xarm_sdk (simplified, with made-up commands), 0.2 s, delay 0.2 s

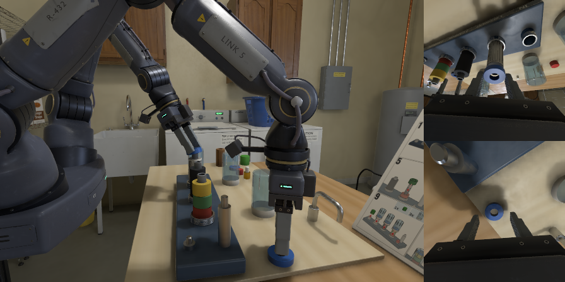R 525 -344 57, 0 0 -100, 53 85 0, 63. L 431 -43 156, 44 -29 -85, 55 84 0, 44. Base. Camera 315 -646 280, 27 95 -17, 96 -27 0
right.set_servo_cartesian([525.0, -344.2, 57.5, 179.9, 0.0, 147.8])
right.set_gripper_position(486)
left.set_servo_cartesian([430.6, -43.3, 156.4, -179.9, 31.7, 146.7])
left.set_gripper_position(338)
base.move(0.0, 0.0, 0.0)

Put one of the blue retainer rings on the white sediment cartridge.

right.set_servo_cartesian([525.3, -344.1, 57.3, 179.9, 0.0, 147.8])
left.set_servo_cartesian([434.7, -45.3, 150.9, -179.9, 19.3, 146.7])
left.set_gripper_position(262)
